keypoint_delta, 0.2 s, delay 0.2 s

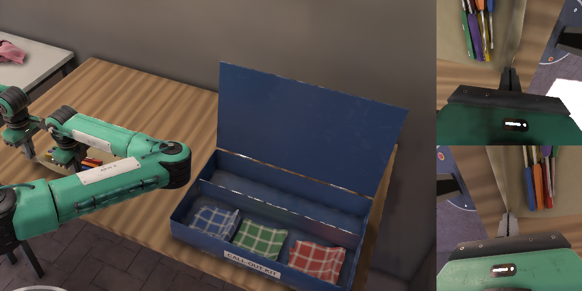R -439 982 899, -2 100 -4, 42 4 91, 2. L -610 974 975, -2 100 -5, -42 -5 -91, 2. Base. Camera 1041, 0 69 72, 100 -1 0

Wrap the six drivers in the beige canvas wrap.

R519491542490495477486499468 L520488545490494475487498467 B500500500
